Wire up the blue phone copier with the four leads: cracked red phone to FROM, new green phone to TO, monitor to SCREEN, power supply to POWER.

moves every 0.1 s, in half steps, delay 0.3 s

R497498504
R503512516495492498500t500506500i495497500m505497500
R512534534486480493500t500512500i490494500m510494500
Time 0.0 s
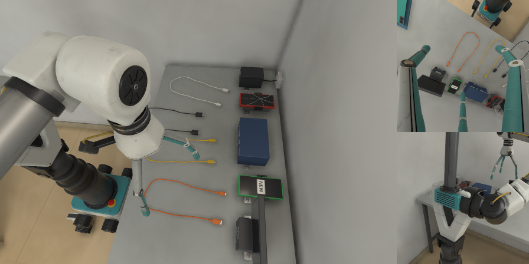C558 R470610297500600500515500599175t500404700i583548700m417548700e410554230

R520554552478470490500t500512500i490494500m510494500
R526568565473464489500t500511500i491495500m509495500
R526572570472462487500t500511500i490495500m510495500e553506566
R526574570472460487500t500511500i491495500m509495500e552508568
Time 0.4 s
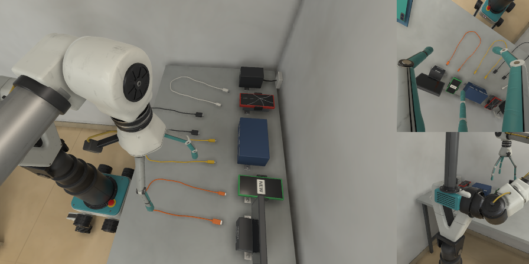C558 R471613299502600497510503599160t500414700i575543700m425543700e412554231

R525574568472458487500t500511500i491495500m509495500e549508572
R525574568472458487500t500511500i491494500m509494500
R525576568472458487500t500511500i491494500m509494500
R525576568472460487500t500511500i490494500m510494500
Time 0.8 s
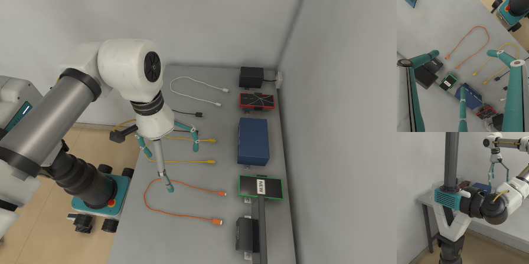C558 R476624308510598483491518598132t500428700i563537700m437537700e420554241

R525576568472460487500t500511500i490495500m510495500
R525576568472460487500t500511500i490495500m510495500
R524576566472458487500t500512500i490494500m510494500e539526583
R524576566473458484500t500512500i490494500m510494500e535526583
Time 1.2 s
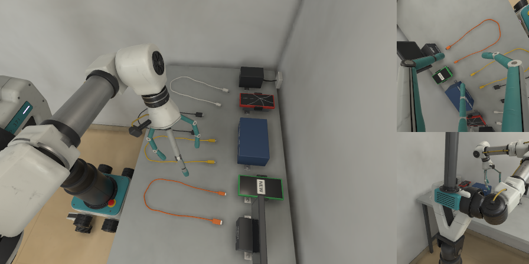C558 R481636317521593471472534590104t500443700i551529700m449529700e428556254

R523576564473458484500t500512500i490494500m510494500e532528587
R523576564472458487500t500512500i489494500m511494500
R525576563472460487500t500512500i489494500m511494500
R525578563472460487500t500513500i489494500m511494500
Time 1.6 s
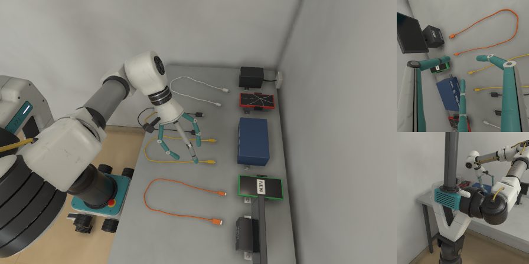C558 R486647327534586463456549575074t500459700i538522700m462522700e434560267

R525576563474460486500t500511500i489494500m511494500
R524574560474462488500t500506500i495497500m505497500
R520562552480470490500t500503500i495497500m505497500
R518550542t500505498i495497498m505497498
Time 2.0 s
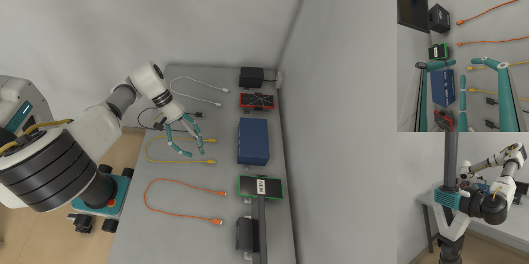C558 R492659336548578459446563556041t500475700i524514700m475514700e439565281

R512532530t500510497i488493496m512493496
R506518517t500499500i499499500m501499500
hold
hold
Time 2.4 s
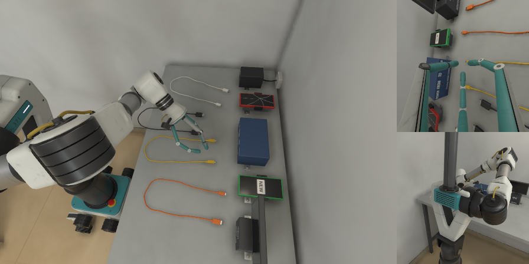C558 R496668344558571459442571540025t500483699i517510699m483510699e442572292

hold
hold
hold
hold
R497496504
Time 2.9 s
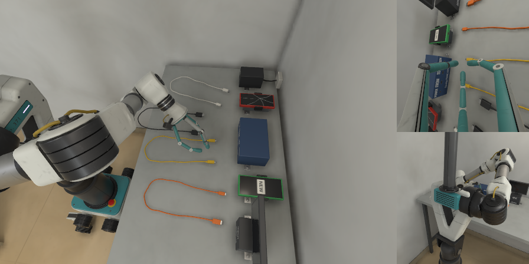C558 R496670345558571460442571540026t500480699i517510699m483510699e442574295

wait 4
B500503501
B501512504
B501524509
B502537513
B502548517
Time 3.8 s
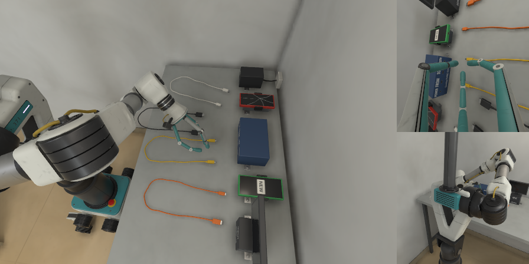C558 R496670345558571460442571540026t500480699i517510699m483510699e442574295

B503556520
B503561522
B503565524
B502566525
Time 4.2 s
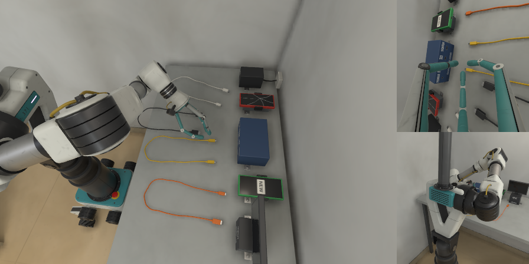C558 R499669364560571462440571538026t500480699i517510699m483510699e446574314

B502565524
B503562523
B503557521
B502550518
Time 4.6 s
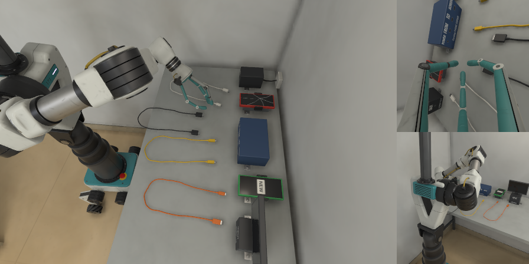C558 R501670402562571466438571533026t500480699i517510699m483510699e453574347

B502541515
B502529511
B501517507
hold
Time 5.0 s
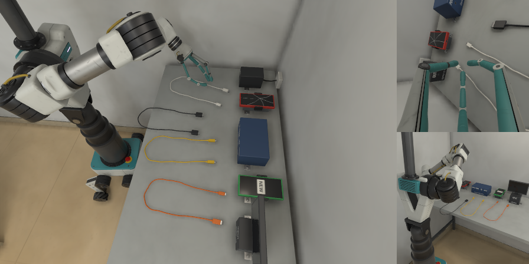C558 R502670436564571470436571530026t500480699i517510699m483510699e457574376

hold
hold
hold
hold
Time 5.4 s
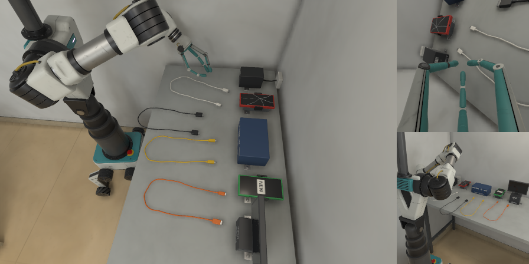C558 R501670448565570471435571528026t500480699i517510699m483510699e458574386

R497498504 B500500500
R498498501
hold
hold
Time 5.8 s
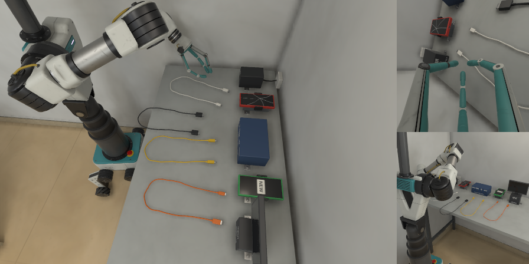C558 R501670446565571471435571528026t500480699i517510699m483510699e458574387

hold
hold
R527512487
R555526472
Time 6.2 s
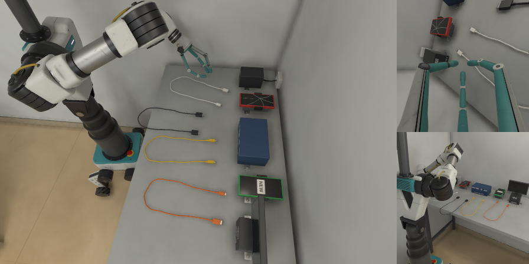C558 R501670446565571471435571528026t500480699i517510699m483510699e458574386

R582540459
R589544454
R585546456
R575548463
R557550471e513536485
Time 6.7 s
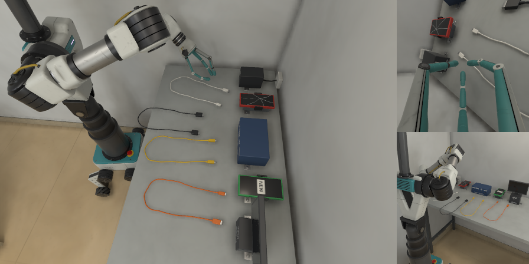C558 R508673443565571471435571528026t500480699i517510699m483510699e459576384

R540550481
R520546491
R509540496
R502528499
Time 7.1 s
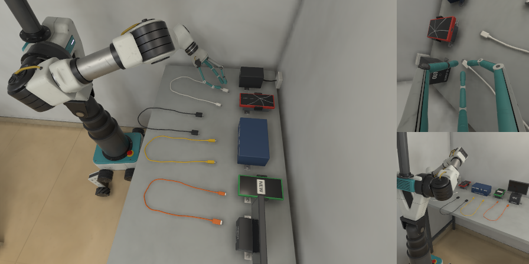C558 R520680437564571471435571528026t500480699i517510699m483510699e462582379

hold
Ri501503501m499503501
Ri501504501m498504501
Rt500502500i498503501m501503501
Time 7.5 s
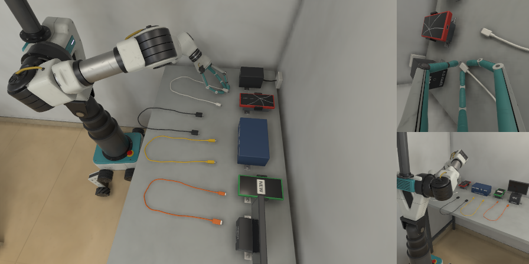C558 R523687435565570471435571528024t500480699i517507699m484507699e463586379

Rt500504500i496502501m503501501
Rt500504500
Rt500504500i496501501m503501501
Rt500504500i500504501m499504501
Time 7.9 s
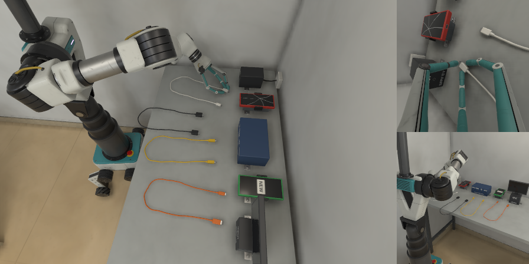C558 R523687435565570471436571528022t500481699i516506698m484506698e463586379

Rt500504500m499504501
Rt500504500
Rt500504500
Rt500504500
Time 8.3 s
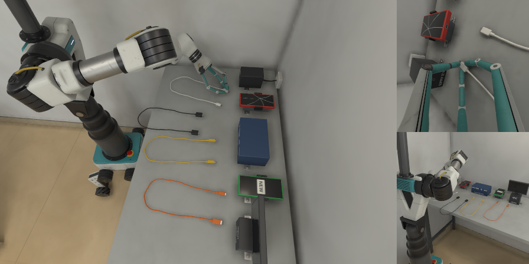C558 R523687435565570471436571528015t500487699i513504699m486504698e463587379

Rt500504500
Rt500504500
Rt500501500
Rt500503498i495501499m505501499
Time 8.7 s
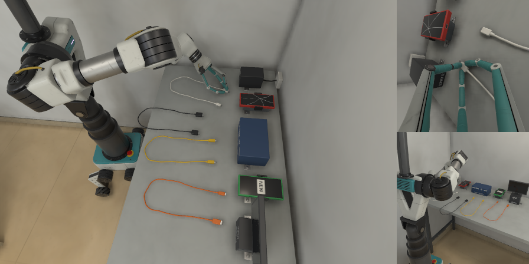C558 R523687435565570471436571528011t500492699i513504698m486504698e463587379

R498504501t500507497i490497497m510497497
R498502501t500509496i487496496m512496496
R498494501
R496486502t500507498m511497497
R496476502
R496468502t500504499m512496496
R498462501t500503499m513495496
R498464501i488495496
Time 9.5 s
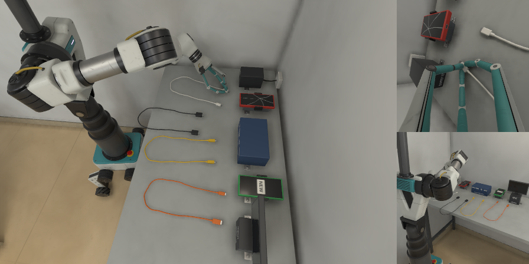C558 R523687435565571471435571528006t500497697i512504698m488504698e463586379

R498470501m513496496
R499478503i487496496
R499486503t500503499
hold
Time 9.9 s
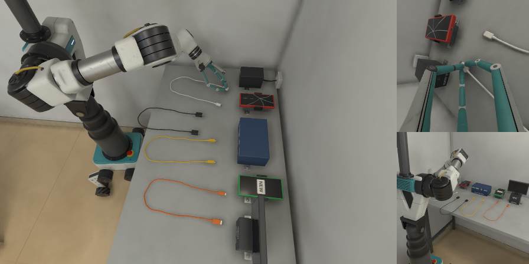C558 R523682435565571471435571528006t500497698i512504698m488504698e463583378

hold
R498496501
Rt500502499m513496495
hold
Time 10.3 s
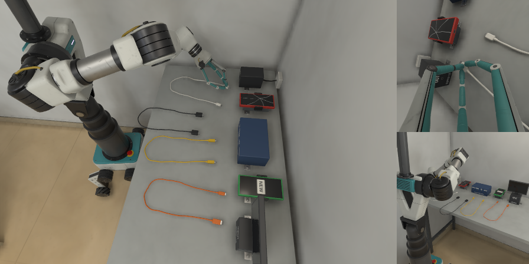C558 R523680435565571471435571528006t500497698i512504699m488505699e462582378

R494496496
R481482474500496500500i486497495m513497495e499478470
R469468444499492498500e496456440
R464466409499488498500
R466474381499486498500m513497496
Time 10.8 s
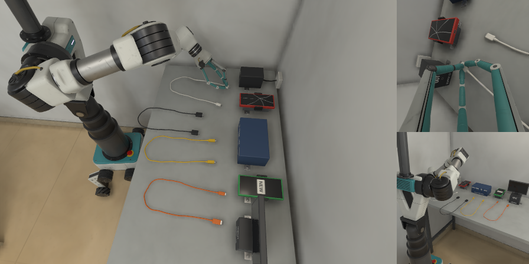C558 R523680435565571471435571528006t500497698i512504699m488504698e462582377

R473486367500486500500t500502500
R476494359500484500500e495522319
R479496357499484498500m514497495e492566298
R481500356499484498500e479598280
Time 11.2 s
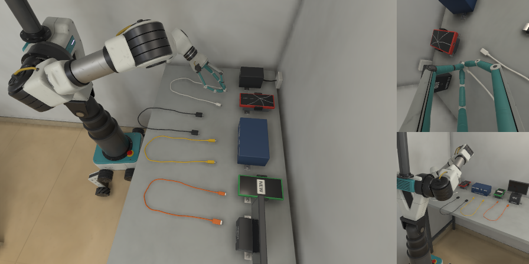C558 R519675424567570475435572525006t500497698i512505698m488505698e462575365

R483500356499486498500e458606288
R484498357500486496500e435598296
R481498356498486496500e414592306
R484498357498484496500i486497495e394586316
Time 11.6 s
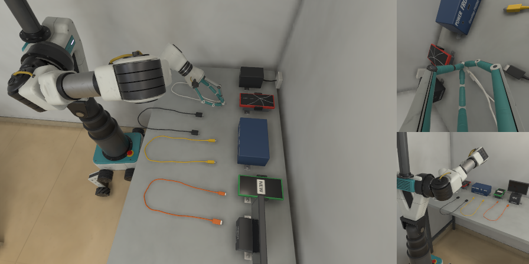C558 R516675402569570481433572519006t500497698i512505698m488505698e460580336

R495502367498484496500m514498495e386576337
R509506383498486496500
R530510418498488496500
R544512453i487498495
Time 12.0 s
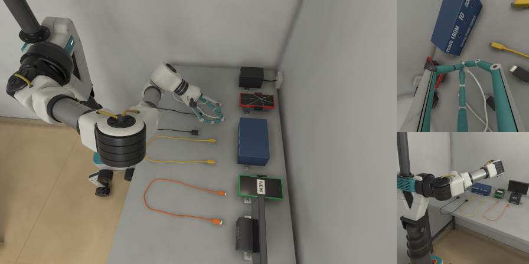C558 R514675383571569486432572514006t500497698i512505698m488505698e449594306

R550510479499494498500
R547506491i486498495
R531500496i486497495
hold
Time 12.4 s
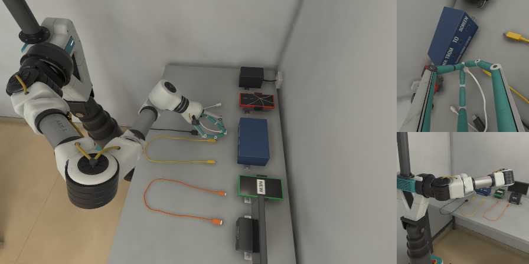C558 R517677365573568491433573509006t500497698i512505698m488505698e436601290

hold
hold
hold
hold
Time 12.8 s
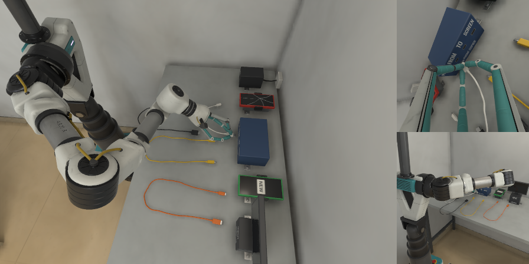C558 R523678364573568492433573508006t500497698i512505698m488505698e436602290

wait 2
R503494501499498498500i483496494m517496494
R506494499499496498500t500502499
R511494499
R511494499499496498500i484496494m516497494
R510496502
R509496500
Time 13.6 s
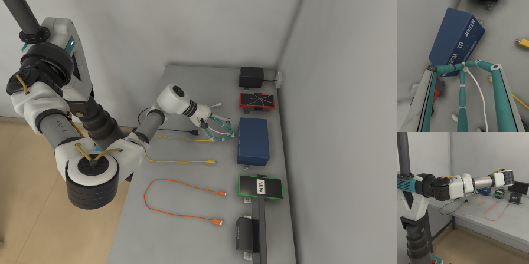C558 R524677364573567492433574507006t500498698i512505698m488505698e436602290

R509496500
R512496501
R516496501
R516496501
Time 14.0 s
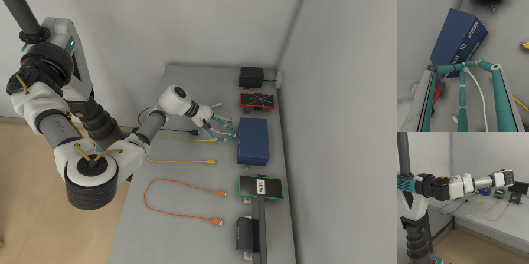C558 R526677364574567493433574506006t500498698i512505698m488505698e436602290

R515498499
hold
hold
Rm516495495
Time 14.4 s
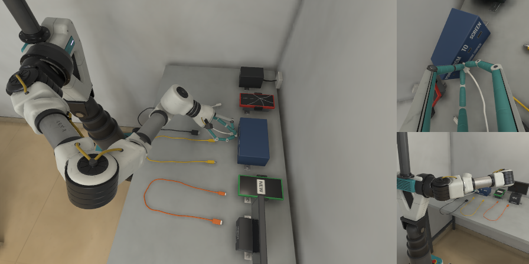C558 R528677364574567494433574506006t500499697i511506698m488506698e436601290

hold
hold
R508500498t500503499i478490491m524490490
R511502499t500504499i476489490m525490490
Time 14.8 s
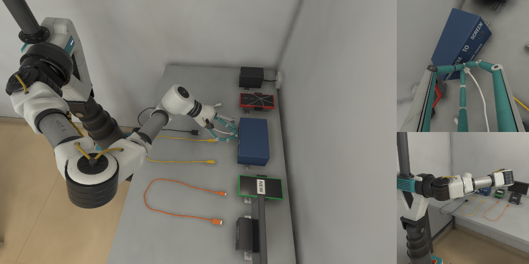C558 R528677364574567494433574506006t500499697i511507698m488507698e436601290

R514502498
R516502497i478491491m523492491
hold
Rt500502499
hold
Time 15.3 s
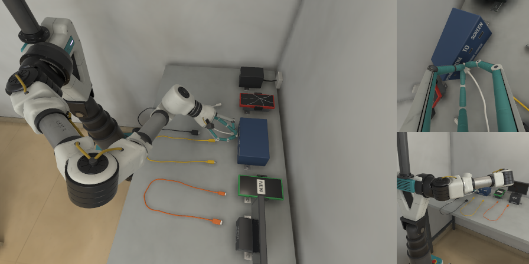C558 R528677364574567494433574506005t500500697i511507698m488507698e436601291

Rt500501500
hold
hold
R513502499t500502499i475488489m528489488
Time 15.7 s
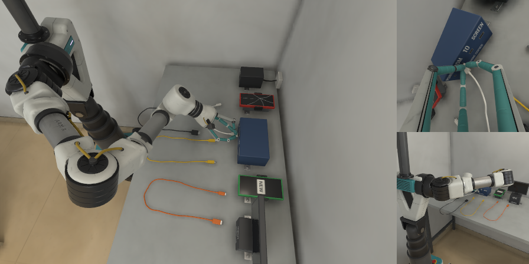C558 R529677364574567494433574506006t500501696i511508697m488507698e436601291

R514502498t500503499i474487489
R516502497i474488489m527490488
Rm527490489
R512500497i474489489
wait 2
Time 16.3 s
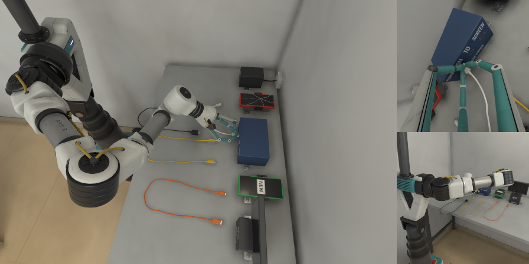C558 R530677364574567494433574506006t500501696i511507697m488507697e437602291

R506500499t500502500i480492492m521492492
R502500499t500501500i493497498m507497498
R496500500t500499500i501500500m499500500
R491502500t500498500i501500500m499500500
R485502501t500497500i501500500m499501500
R481498502t500497500i502501500m499501500
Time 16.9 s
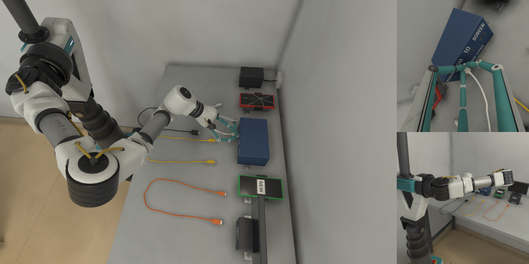C558 R530677363574567494433574506007t500501697i512508698m488508698e437602291

R479484503t500491501i505503500m496504500
R479466503t500483502i506504501m493505501
R471442505i504502501e483470488
R464426508501502502500t500491501i503501501
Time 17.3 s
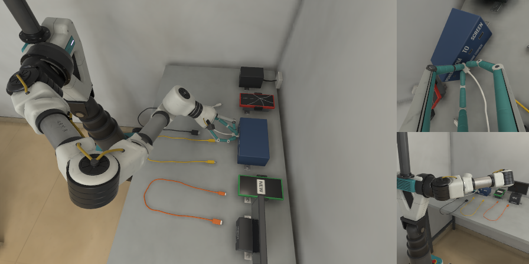C558 R529678363574567494433574506011t500498697i513508698m485508698e436602290

R465438525506512508500t500495501i502501501m498500501
R475458541512524516500i500500501m500499501
R486480555516534521500m502499500
R491488562518540525500m503498500
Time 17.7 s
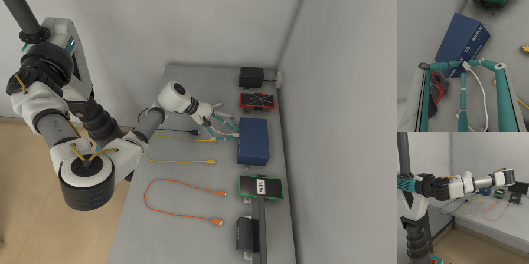C558 R525671364574567494433574506031t500481699i519511699m478513699e434599289

R491490562519542526500
R489492562519542526500m501499500
R491494562520542528500
R491494562520540528500
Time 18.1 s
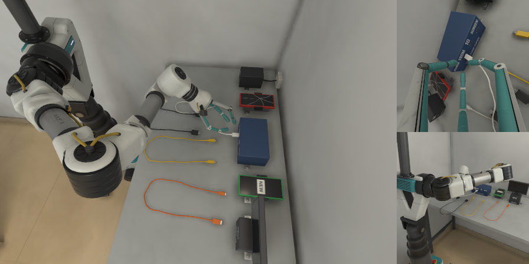C558 R522667370566574489429567521033t500478699i519511700m479512700e440594295

R491494562522540527500e539484564
R490494560521540526500e535488561
R490496560521540526500e532490560
R492496559519540526500
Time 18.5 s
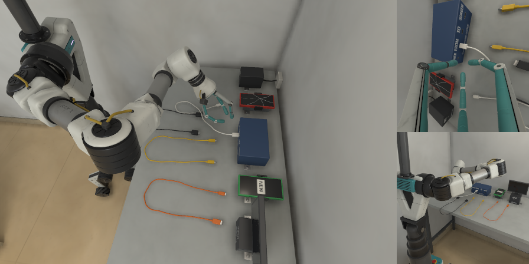C558 R520667379552584484428553544032t500478699i519511700m480511700e449590307

R492496559519540526500
R492496559522542527500
R492498559522542527500
R493498556521542526500
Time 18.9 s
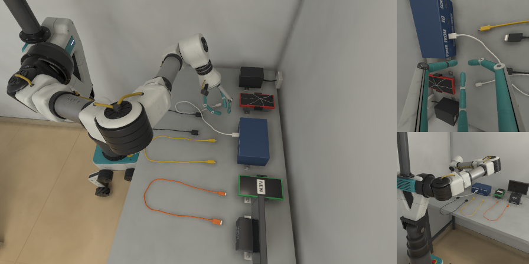C558 R518667388536592484433537564032t500478699i519511700m480511700e454588316

R491500557521540526500
R491500557521540526500
R491500557521538526500
R492502554517534523500
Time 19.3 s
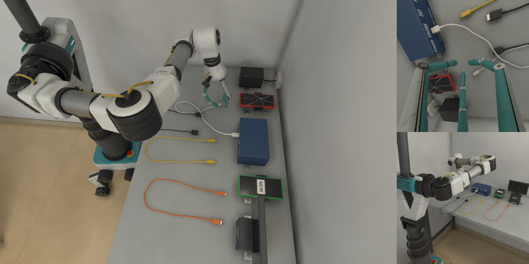C558 R516667397519597489445520581032t500478699i519511700m480511700e458589324

R491502551512524516500e512508534
R491502546
R491500533
hold
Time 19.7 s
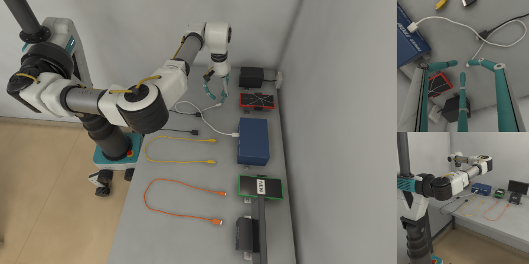C558 R514668404506600496460506591032t500478699i519511700m480511700e461591330

hold
hold
hold
hold
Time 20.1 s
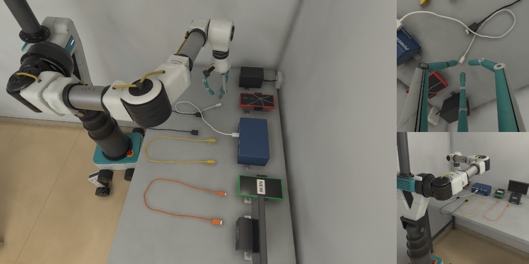C558 R513669411500600500467500594032t500478699i519511700m480511700e462591335

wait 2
R499528503
R500560504
R500580504501500502500
R499578503
R497564504
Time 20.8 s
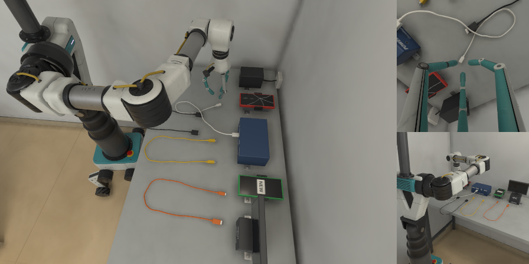C558 R513669412501600500467500594032t500478699i519511700m480511700e462592335

R496554502e504526503
R496546502
R499538503
R496524502
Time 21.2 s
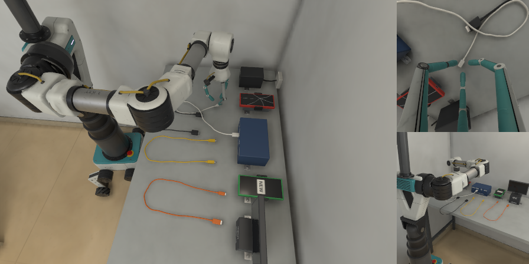C558 R513681412499600500467500594032t500478699i519511700m480511700e463598335

hold
R496506502
hold
Rt500503500i497499500m503499500
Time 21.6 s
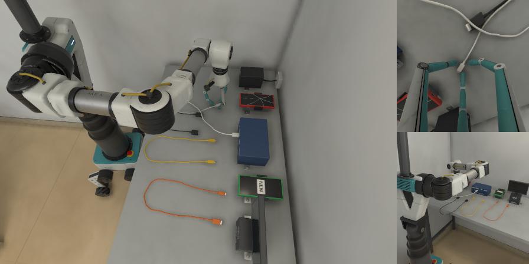C558 R513687412500600500467500594032t500478699i519511700m481511699e463601335

Rt500505500i495498500m504498500
hold
Rt500505500i496498500m504498500
Rt500505500i496498500m504498500
Rt500505500i496498500m504498500
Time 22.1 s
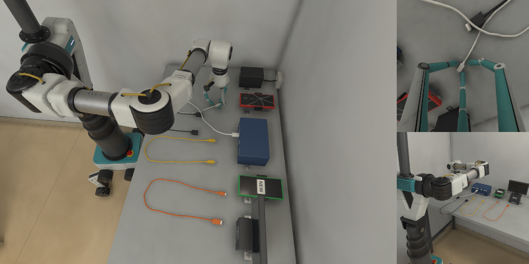C558 R513688412500600500467499594028t500480699i518510699m482510699e463601335

Rt500505500i496498500m504498500
Rt500505500i496498500m504497500
Rt500499500i496498500m500499500
Rt500499500i496497500m499500500
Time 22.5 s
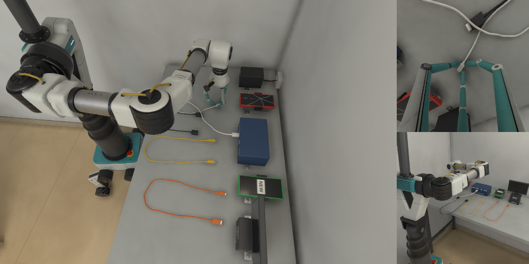C558 R513688412500600500467500594019t500485699i513508699m486509699e463601335

Rt500502500i499499500m501499500
Rt500507498i495497498m507497498
Rt500511497i490494496m512493496
Rt500513496i487492495m513492495
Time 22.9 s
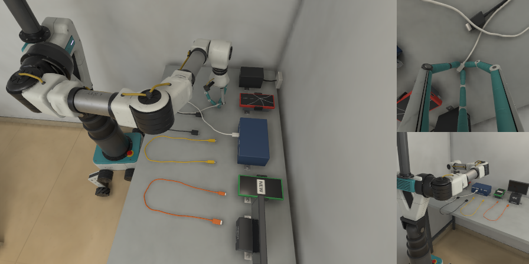C558 R513687412500600500467500594015t500485700i510506699m487508699e463601335

R497504504500500500500i488492495m511492495
R497496504i489492495
R497488504
R497478504
